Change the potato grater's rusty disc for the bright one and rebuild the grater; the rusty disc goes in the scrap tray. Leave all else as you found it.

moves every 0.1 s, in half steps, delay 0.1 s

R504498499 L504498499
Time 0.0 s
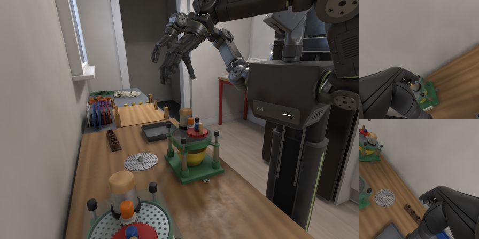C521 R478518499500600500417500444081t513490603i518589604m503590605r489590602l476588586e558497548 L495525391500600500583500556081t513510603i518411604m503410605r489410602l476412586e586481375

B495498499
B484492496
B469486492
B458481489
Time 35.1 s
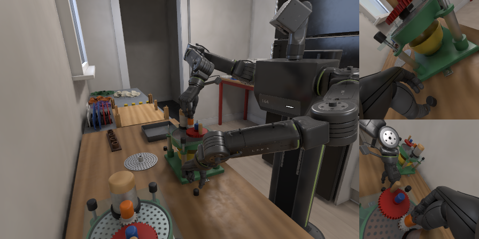C521 R505569435500600500431500427000t512535604i519541605m505541604r492535548l482534544e515514527 L505610389499600500560500420030t512482604i520439605m506440605r492466555l482467549e589553364

L495368510502484499500e514416485
L490372522502482499500
L481380541500482500500
L472388561499482498500
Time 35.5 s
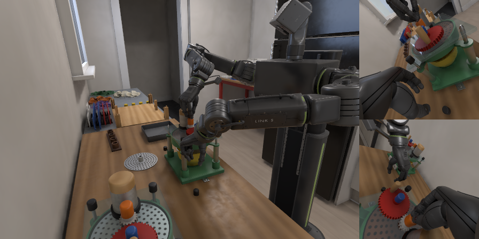C521 R505569435500600500431500427000t512535604i519541605m505541604r492535548l482534544e515514527 L505589391499600500567501426030t512482604i520439605m506440605r492466555l482468550e591540361

L465400577499482498500
L460410589502482499500
L462440582502484499500e464450546
L469482564500486500500e473472535
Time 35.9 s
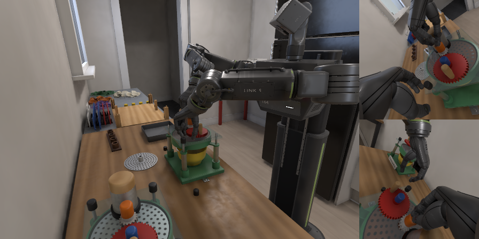C521 R505569435500600500431500427000t512535604i519541605m505541604r492535548l482534544e515514527 L500572403500600500575500433030t512482604i520439605m506440605r492466555l482468550e587530366

L480512539500490500500e483492520
L489520520e492502509
hold
hold
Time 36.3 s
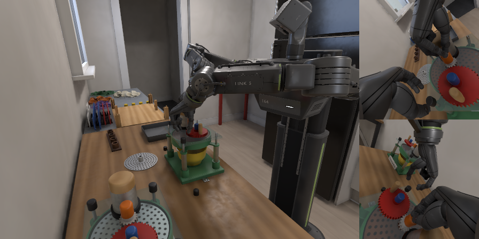C521 R505569435500600500431500427000t512535604i519541605m505541604r492535548l482534544e515514527 L497572410500600500578500437030t512482604i520439605m506440605r492466555l482468550e583526371

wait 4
L497504497
hold
hold
hold
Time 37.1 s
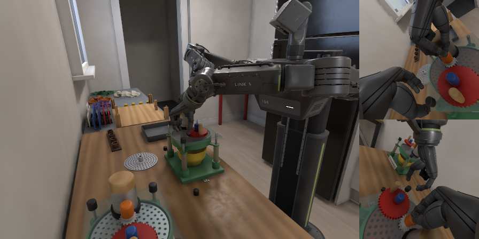C521 R505569435500600500431500427000t512535604i519541605m505541604r492535548l482534544e515514527 L497573410500600500578500437030t512482604i520439605m506440605r492466555l482468550e583527371

L497518497
L496532495
L496542495
L497540497t500497500i500503500m500503500
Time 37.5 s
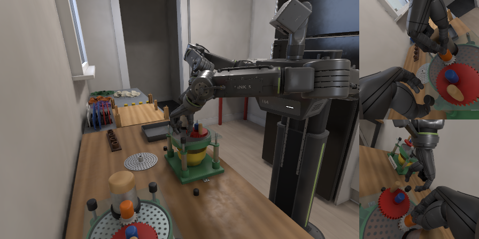C521 R505569435500600500431500427000t512535604i519541605m505541604r492535548l482534544e515514527 L497575410500600500578500437030t512482604i520439605m506440605r492466555l482468550e583528371

L498536499t500495500i500505500m500506500
L498528499
L498520499t500496500i500505500m500506500
Lt500496500i500505500m500506500
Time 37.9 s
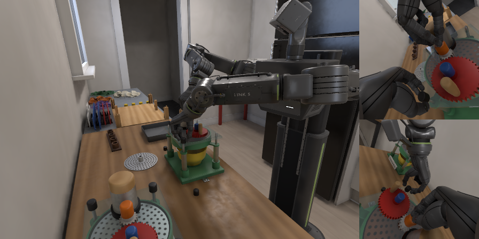C521 R505569435500600500431500427000t512535604i519541605m505541604r492535548l482534544e515514527 L496581410500600500578500437020t512477604i520444605m506445606r492466555l482468550e583531370

Lt500496500i500505500m500501500
Lt500496500i500501500
Lt501496499i500503499m499504498
Lt502488496i499507498m499510497r500500498l501499498
Lt502482493i498511496m499512495
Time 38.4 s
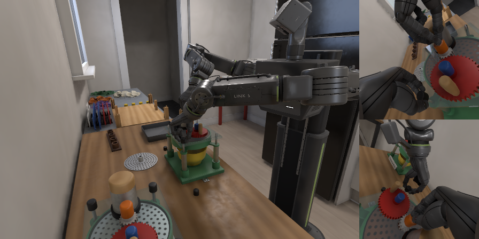C521 R505569435500600500431500427000t512535604i519541605m505541604r492535548l482534544e515514527 L496581410500600500578500437015t512474605i520447606m505447606r492466555l482468550e583531370

Lt502483494m500510496r500500497
Lt502483494m500510496l500500498
L498500499r500500498
L499496498t502480492i499511496m500511495r500500498l500500498
L500494500t503478491i498512496m499512494r500500498l500500498
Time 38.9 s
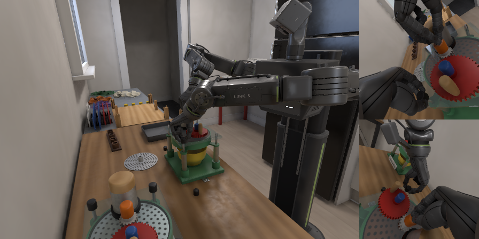C521 R505569435500600500431500427000t512535604i519541605m505541604r492535548l482534544e515514527 L496582410500600500578500437012t512473604i520448605m505449605r492466552l482467547e583531370

L500490500t502480493i498510497m499511495r500500498
L500484500t502478491i498511496m499513494r500500498l500499498
L498478499t503476489i498513495m500514493r500500498
L498472499r500499498l500499498
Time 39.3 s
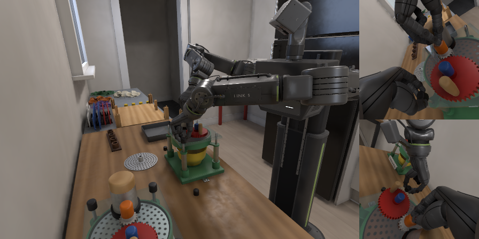C521 R505569435500600500431500427000t512535604i519541605m505541604r492535548l482534544e515514527 L496581410500600500578500437010t512472604i520449605m504449606r492466549l482466544e583531370

L498474499t502480492i498511496m500512494
L498476499t501485495i498509497m500510496l500499499e501480504
L498478499r499499499
Lt501484494
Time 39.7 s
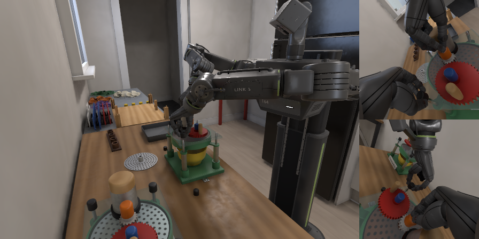C521 R505569435500600500431500427000t512535604i519541605m505541604r492535548l482534544e515514527 L496576410500600500578500437011t512472604i520449605m504449606r492465548l482465543e583529371

hold
hold
hold
L492486488t501485495i498508497m501509496r500499500
L486478475500498500500t501487496i499507498m501508497
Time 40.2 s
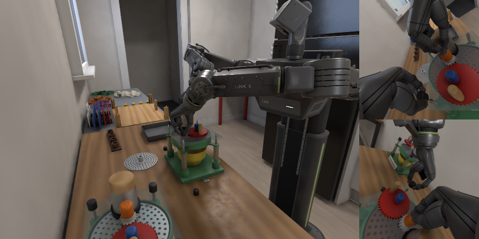C521 R505569435500600500431500427000t512535604i519541605m505541604r492535548l482534544e515514527 L496574410500600500578500437011t512473604i520449605m504449606r491465547l482465543e583527371

L477502451500492500500t500489497i499506498m500507497
L466544429500486500500t500490497m500506497
L463582419500482500500t500490497i499505498
L464606421500480500500
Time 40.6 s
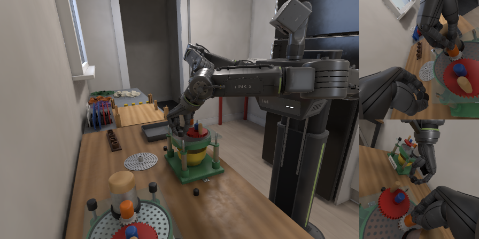C521 R505569435500600500431500427000t512535604i519541605m505541604r492535548l482534544e515514527 L494574404499600500580500440012t512474604i520449605m505449606r491464547l482465543e582529371

L471622438500480500500t501489496e490562507
L479632456500480500500t501488496
L486638475500480500500i498506498m499507497
L492640488498480501500
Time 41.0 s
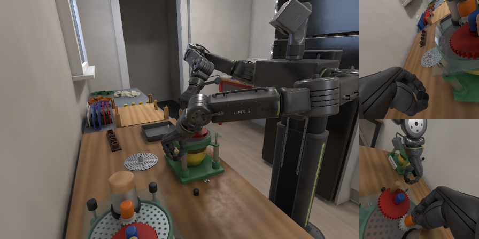C521 R505569435500600500431500427000t512535604i519541605m505541604r492535548l482534544e515514527 L489592393500600500586500449012t512473604i520449605m506449606r491464547l482465543e580539372

L496634495498482501500
L498620501498486501500t500491498i499504499m500505498
L498592501t500497499i500502499m500502499
L498564501t500501500i500499500m500499500e494532516
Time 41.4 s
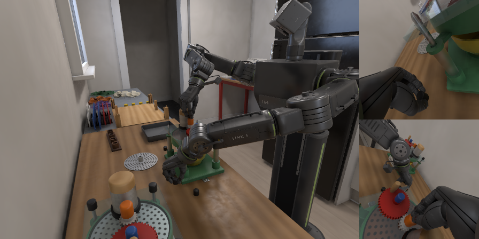C521 R505569435500600500431500427000t512535604i519541605m505541604r492535548l482534544e515514527 L488613392500600500591500458012t512473604i520449605m505449606r491464547l482465543e579550374

L498536499t500501500i500499500m500498500
Lt500501500i500498500m500498500
Lt500502500i500498500m500498500
Lt500506500i500494500m500493500r500501501l500501501
